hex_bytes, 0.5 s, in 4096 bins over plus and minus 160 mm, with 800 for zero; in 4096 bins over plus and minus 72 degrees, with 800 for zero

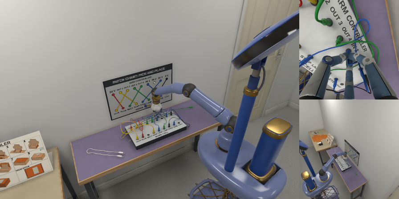R 2 1071 1288, 0 100 1, 57 -1 82, 1, tips 0 -9 146, 5 3 146, -9 6 147. Base. Camera 1157, -3 57 82, 100 6 0

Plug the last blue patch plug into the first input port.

8058017B7800800800F9C8006E085A9448B28916D58AB881800800800
